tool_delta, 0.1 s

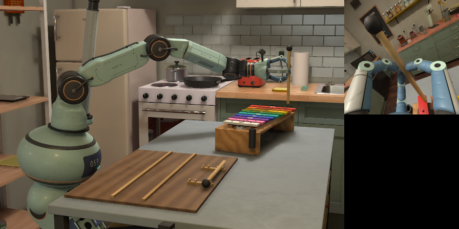R 493 210 2101, 95 0 -31, -15 87 -47, 14, tips 0 -15 132, 14 9 132, -12 7 132. Base. Camera 483, 0 19 98, 100 1 0

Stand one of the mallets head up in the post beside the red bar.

R499500499500500500486t500501499i495497497m502500499 B500527499
